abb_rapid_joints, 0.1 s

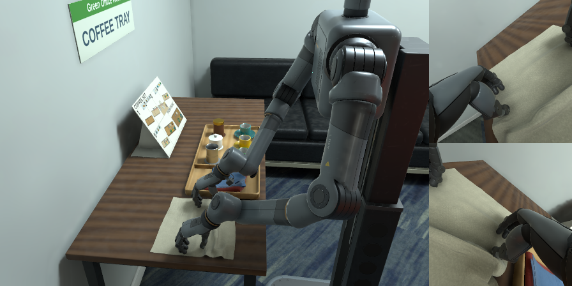R joints 22 20 -76 70 -14 -48 92, 477 -9 16, 0 5 -100, 100 3 0, 31, tips 17 23 123, 26 70 124, 6 70 124, -15 71 121. L joints 4 36 -51 81 -13 -34 75, 476 203 16, 1 -6 -100, -100 -4 0, 36, tips 16 -21 123, 26 -73 125, 6 -73 124, -15 -73 121. Torso joints 884. Base. Camera 260 1018 868, 15 -86 -49, -99 -16 -2
T_ROB_R: MoveAbsJ [22.4,19.9,-75.8,70.1,-14.3,-47.7,92.2], vmax, fine, tool0;
T_ROB_R: g_MoveTo 30.5;
T_ROB_R: Set_thumb [17.0,23.0,123.1];
T_ROB_R: Set_index [25.6,70.1,124.4];
T_ROB_R: Set_middle [5.6,70.0,124.0];
T_ROB_R: Set_ring [-14.7,70.9,121.3];
T_ROB_L: MoveAbsJ [3.6,35.6,-51.4,80.8,-13.2,-34.0,74.9], vmax, fine, tool0;
T_ROB_L: g_MoveTo 35.5;
T_ROB_L: Set_thumb [16.3,-21.0,123.5];
T_ROB_L: Set_index [25.9,-73.2,124.6];
T_ROB_L: Set_middle [5.6,-72.9,124.0];
T_ROB_L: Set_ring [-14.9,-73.3,121.3];
Set_torso [883.8];
Set_base [0.0,0.0,0.0];

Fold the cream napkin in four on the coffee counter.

T_ROB_R: MoveAbsJ [22.4,19.6,-75.9,69.6,-14.0,-47.4,92.1], vmax, fine, tool0;
T_ROB_R: g_MoveTo 31.0;
T_ROB_R: Set_thumb [17.1,23.0,123.1];
T_ROB_R: Set_index [25.9,70.6,124.4];
T_ROB_R: Set_middle [5.6,70.6,124.8];
T_ROB_R: Set_ring [-15.0,70.8,121.3];
T_ROB_L: MoveAbsJ [3.7,35.3,-51.5,80.2,-13.2,-33.8,75.0], vmax, fine, tool0;
T_ROB_L: g_MoveTo 36.7;
T_ROB_L: Set_thumb [17.2,-20.0,123.5];
T_ROB_L: Set_index [25.9,-73.4,124.5];
T_ROB_L: Set_middle [5.6,-73.2,124.3];
T_ROB_L: Set_ring [-15.2,-73.1,121.3];
